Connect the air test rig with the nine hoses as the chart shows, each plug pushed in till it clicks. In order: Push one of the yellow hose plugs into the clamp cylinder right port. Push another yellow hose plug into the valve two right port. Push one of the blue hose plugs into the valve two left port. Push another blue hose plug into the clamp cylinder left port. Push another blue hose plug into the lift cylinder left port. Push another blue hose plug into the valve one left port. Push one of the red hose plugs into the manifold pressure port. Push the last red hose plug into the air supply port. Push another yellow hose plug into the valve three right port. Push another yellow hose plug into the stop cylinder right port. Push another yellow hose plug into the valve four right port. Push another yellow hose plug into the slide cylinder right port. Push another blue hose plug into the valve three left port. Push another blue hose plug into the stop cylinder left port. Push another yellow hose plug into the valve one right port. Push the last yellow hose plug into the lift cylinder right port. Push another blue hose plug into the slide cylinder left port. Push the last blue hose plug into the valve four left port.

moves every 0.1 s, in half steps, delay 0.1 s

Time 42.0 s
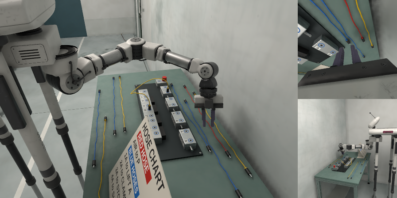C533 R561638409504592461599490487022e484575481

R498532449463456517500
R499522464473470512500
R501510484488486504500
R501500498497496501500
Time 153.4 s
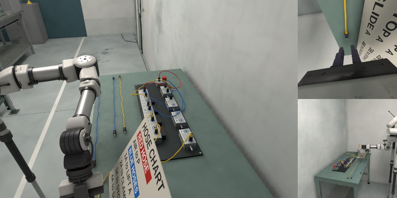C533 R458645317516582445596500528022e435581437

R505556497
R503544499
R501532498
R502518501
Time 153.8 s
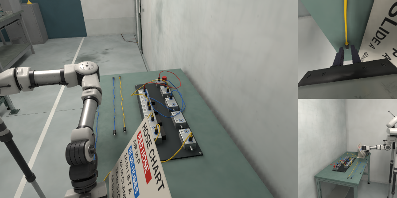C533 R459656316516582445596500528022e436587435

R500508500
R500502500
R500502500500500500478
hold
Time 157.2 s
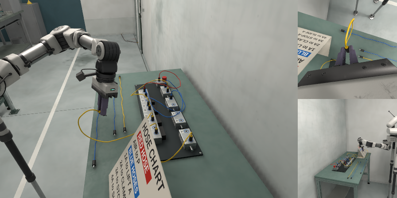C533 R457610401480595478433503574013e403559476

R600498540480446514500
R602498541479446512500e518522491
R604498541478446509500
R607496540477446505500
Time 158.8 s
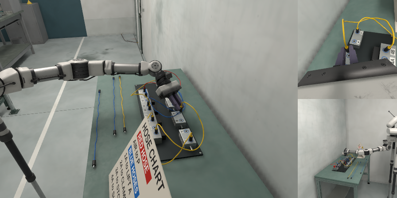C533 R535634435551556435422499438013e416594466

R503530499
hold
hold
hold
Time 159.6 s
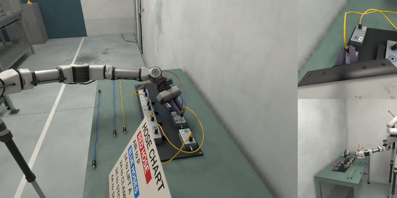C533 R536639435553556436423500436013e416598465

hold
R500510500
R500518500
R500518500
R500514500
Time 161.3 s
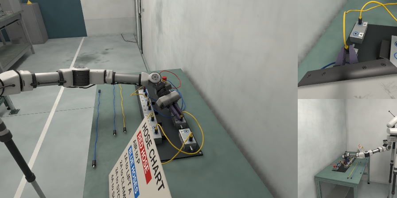C533 R536646435553554435423500436013e416603463

R500498500
R500496500501500503500
hold
hold
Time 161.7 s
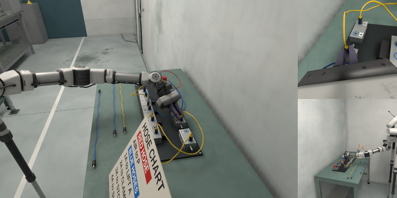C533 R536646435553556436423500436013e416602463

R500496500500500500510
hold
hold
hold
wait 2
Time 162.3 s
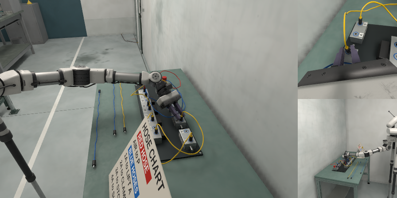C533 R536645435553556436423500436023e416601463

R492494510499498502500e491486514
R477476526503496505500e473472535
R468458532509488511500
R470454521515478524500
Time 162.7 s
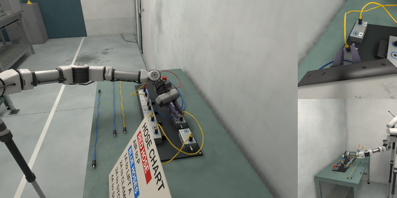C533 R534643438553557437424499435023e414598467

R475454513520472534500
R473452510523466539500
R472452509525464540500
R472450509525464540500
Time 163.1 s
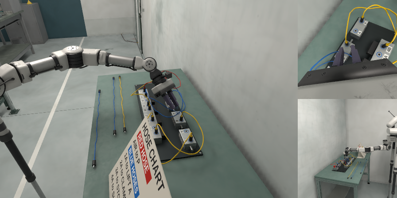C533 R528633441549576457439494421023e410578473

R470452509524464542500
R466456507522462541500
R460462506518460542500
R453468501512458540500
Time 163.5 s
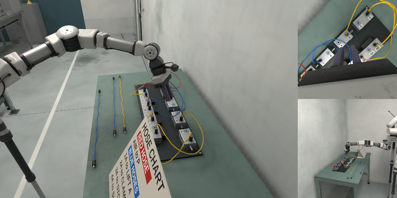C533 R521622443532593483466494406023e414556465

R446474497508458539500e515472469
R441482493506456538500e511490480
R437490492502454537500e506496489
R432496488497452535500e499506504
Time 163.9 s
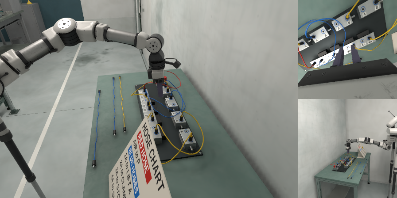C533 R510616443508600496499496400023e417549458

R429498486493452533500e494508513
R427500486491452533500
R430498483487452532500
R430498481483450530500
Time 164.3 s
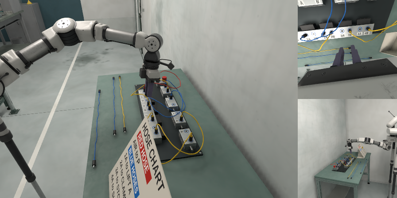C533 R495615440486599491535496406023e415549460

R430498481482450530500
R431498479478450526500
R434498478477450526500e452520554
R436498478475450523500e444526559
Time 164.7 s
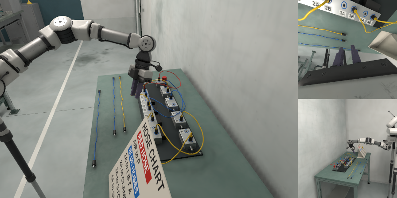C533 R480615436473592471567497426023e408548467

R442508478477450520500
R446520478478448516500
R452536480482446511500
R458552482487444506500
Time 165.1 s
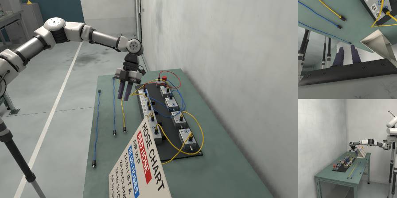C533 R468617432476582447590499457023e395552478

R464566482491442503500
R468576481493440502500
R473582485496446501500
R482582492498460499500
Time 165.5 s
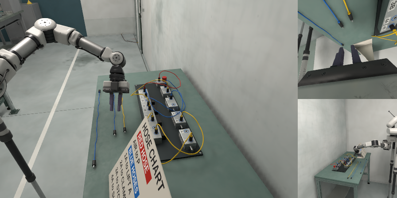C533 R459631428499577436600500499023e379554486

R489564496500478500500
R496532499500492500500
hold
R500498500
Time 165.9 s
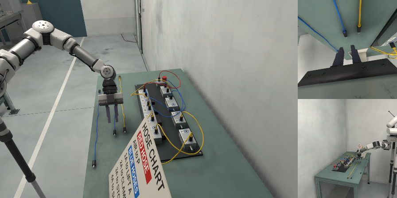C533 R457644426511576437598501518023e374557489

hold
R500516500
R501542498500502500500
R501556498
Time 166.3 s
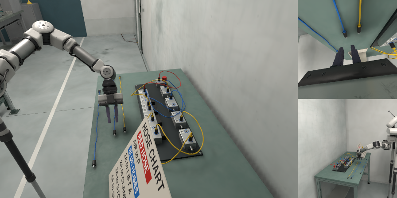C533 R457645426511577437598500518023e375557489

R501556498500502500500
R500544500
R500532500
R500518500
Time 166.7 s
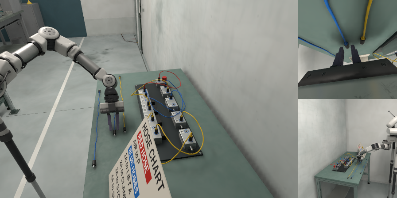C533 R457656426510576436599501516023e378564489

hold
hold
R500502500500500500477
hold
hold
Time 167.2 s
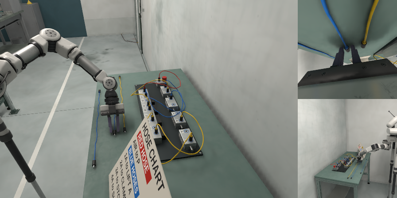C533 R457658426510577436599500516022e379566489

hold
hold
hold
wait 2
R498468506502504501500
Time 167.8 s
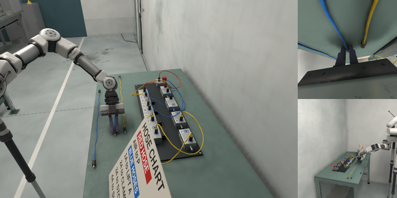C533 R457658426511576436599500517012e379566489

R498432512506512500500
R503402516513524498500
R508388515520538496500e513428475
R512380515524544498500e513454481
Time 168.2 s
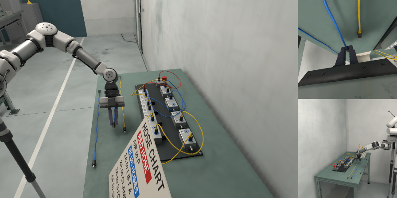C533 R457646428506580440600499508012e378557488

R514382515526546498500e516490491
R521396520527544494500e525498489
R530412523528544491500e537496483
R546434526532542487500e550494477
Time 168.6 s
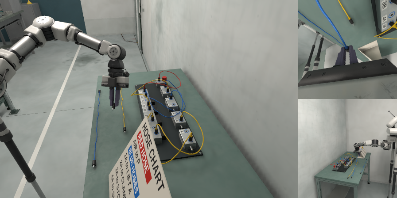C533 R460621432491590457597498475012e381550484

R560456529535540484500e555500474
R573480529537538479500e554500472
R581496529539538473500e550512477
R581508529538536468500e537512483
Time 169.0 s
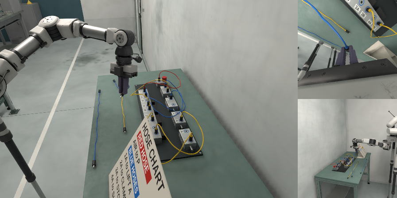C533 R472611438492598483584497447012e392550479

R576518526537532466500
R567528520536530463500
R558536515535528459500
R547546512534526456500
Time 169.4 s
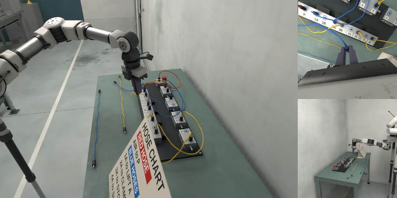C533 R488614444514599510568498427012e398551476

R537552508532524454500
R532556505531524453500
R529556501529522453500
R524556498525520458500
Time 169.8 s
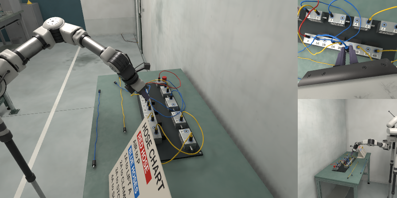C533 R496624446547584528553498415012e396552477

R518556496520518465500
R509558497511512479500
R503554497
R501532498
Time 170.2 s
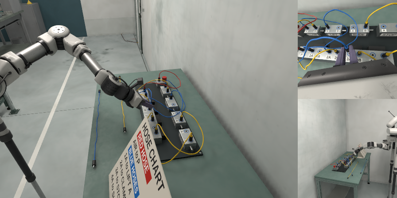C533 R501636446569565532542500409012e397562480

R498512499
hold
hold
R501508503
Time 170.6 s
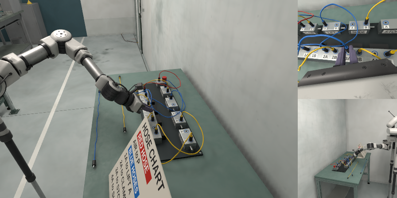C533 R500640445570564532541500409012e397565481

R501514503
R499516502
R498514499
R500514500
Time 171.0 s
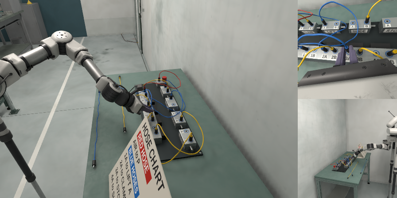C533 R501642446570564532541500409012e397567481

R500512500
R499512502
hold
hold
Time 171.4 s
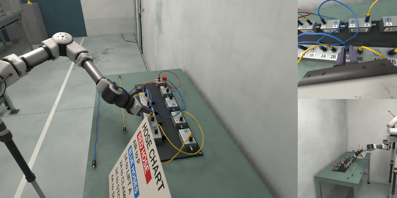C533 R500643446570564532541500409012e398569481

hold
R500514500
R500522500
R500528500e508508496
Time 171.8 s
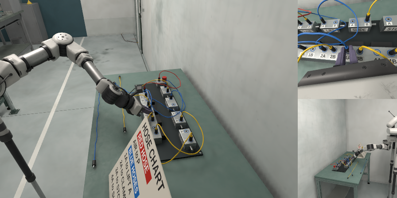C533 R500644446570564532541500409012e398569481

R499532502e508510496
R499528502
R499522502
R499512502
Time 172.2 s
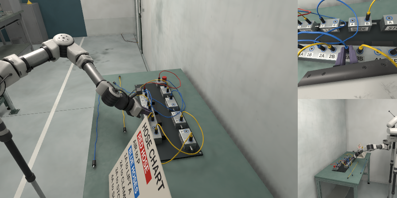C533 R501646446571562532541500409012e398570481

R499500502
R499498502
hold
hold
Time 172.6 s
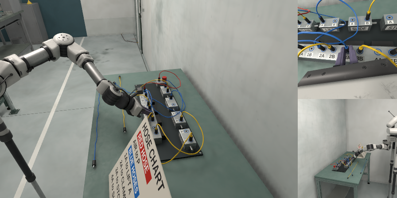C533 R501646446570564531541500409012e398569481

R497498501500500500510
hold
hold
hold
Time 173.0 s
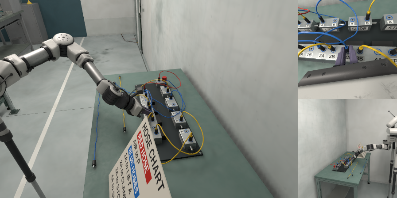C533 R501645446570564531541500409019e398569481

hold
hold
R493488496
R477468488
R485444495500508506500e478444501
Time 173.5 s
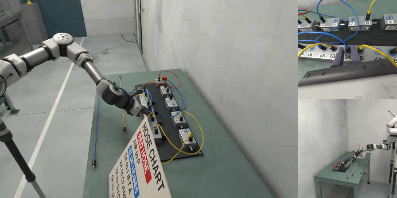C533 R500644446570564531541500409022e397569481

R516424514497518516500e480416491
R543412529495524521500e477426492
R549412537494528523500e482458496
R537422546495528526500e483494507
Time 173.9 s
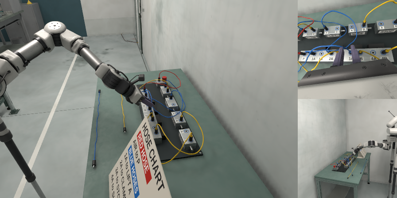C533 R502629448566571523531501405022e393555481

R518436561499530527500e484502509
R492460575503532528500e482504511
R469478591506532532500
R453494602510532533500
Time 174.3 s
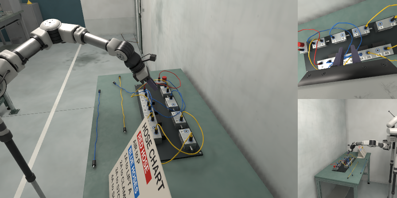C533 R506616461554584509509504401022e389554482

R445502608512534534500
R441504613512534534500
R439502612511534535500
R438504614513532536500
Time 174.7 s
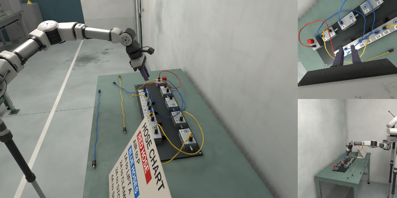C533 R494615483533594504483510402022e385556485

R438504614514532534500
R440502617514532534500
R440502617513534536500
R440504615513534536500
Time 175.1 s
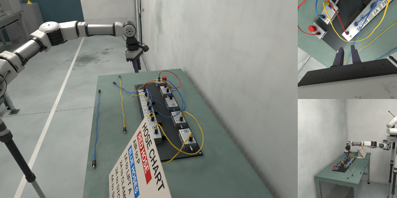C533 R480615508509599507458511410022e387557484

R438506614514532534500
R435510607516532533500
R432522595520532530500
R426538581522530529500
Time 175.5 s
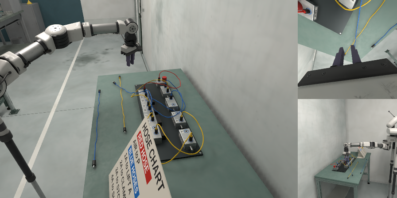C533 R466616532487598516435504424022e393560482

R421554566523528525500
R417566552524528523500
R413574540525528519500
R423578529522524516500
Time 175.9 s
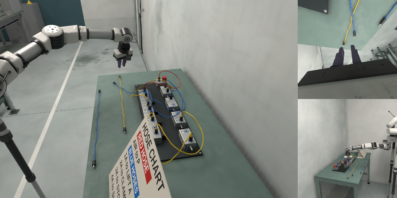C533 R449627546475590535420501440022e384561486

R443580519517518512500
R469562511510512508500
R488532504
hold
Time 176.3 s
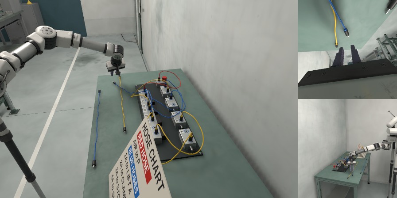C533 R437643551472582550412500452022e374563490

hold
hold
hold
R500526494500490500500
R501550485500480500500
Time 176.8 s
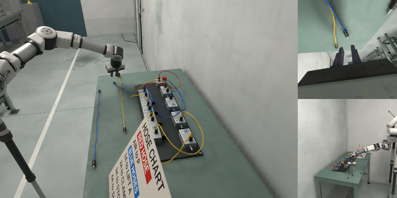C533 R436644551472582550412499453022e374564490

R503558486500482500500
R500548494500490500500
R499536497
R498524499
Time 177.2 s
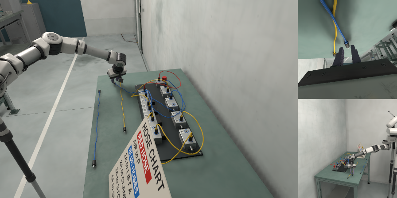C533 R437655549467582547418499443022e379571490

R500512500
hold
hold
R500500500500500500478
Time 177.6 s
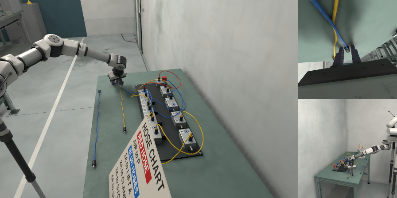C533 R436658549467582547418500443022e380573490

hold
hold
hold
hold
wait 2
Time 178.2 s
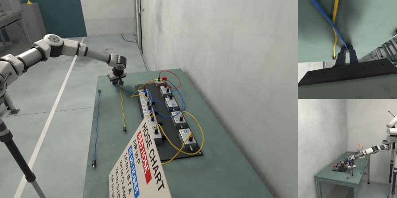C533 R436658549467582547418499443012e380573490

hold
R505468491499498497500
R513434479497496497500
R522408465492488493500
R530400455485482487500
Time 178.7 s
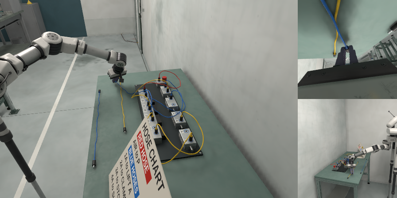C533 R438651547468583546419500442012e379568490

R534394450482480484500
R535394446480478483500
R538400443480478483500
R544410439481478481500
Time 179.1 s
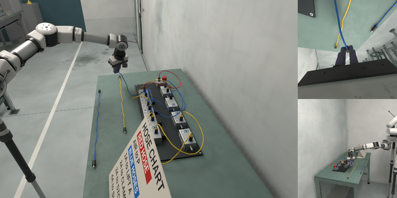C533 R445629536472591531428502431012e378558488

R551426431484478480500
R556444422486478478500
R565466412489476475500
R572484406491476472500
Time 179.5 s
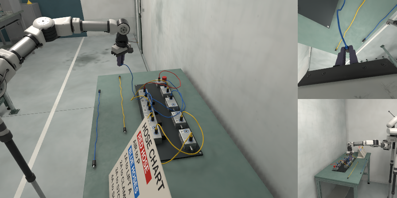C533 R456613521483597516441503420012e380552485

R576494401491476470500
R577498397492476468500
R579500396492476468500
R579500398492476468500
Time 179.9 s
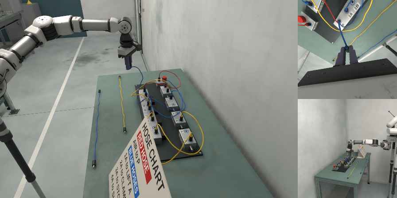C533 R472610501502600510458510410012e381551484

R579500398492476468500
R579498398492476468500
R579498398492476468500
R578498400492476468500
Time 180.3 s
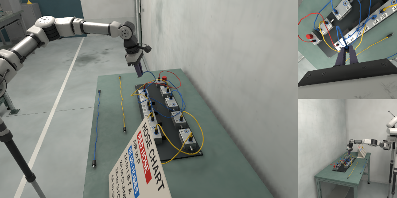C533 R489610479524597507478512403012e386551483

R578498400492476468500
R577498402494476468500e546502475
R577496402494476468500e554522476
R579496402492474468500e558524471
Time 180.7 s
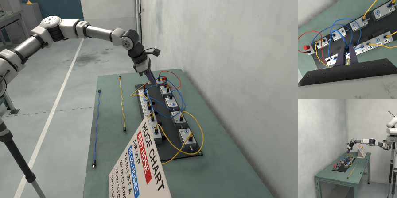C533 R506610457544589508498510401012e394550478

R577502403494474468500
R574510407496476469500
R567526415498478470500
R561546426501478471500
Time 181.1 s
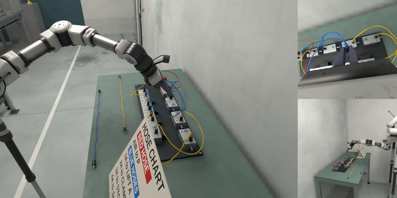C533 R523610436562578514518504402012e408554470

R555566436505476472500
R549582443506478475500e568556436
R541588455507480479500e560558436
R531584464506484483500e549562443
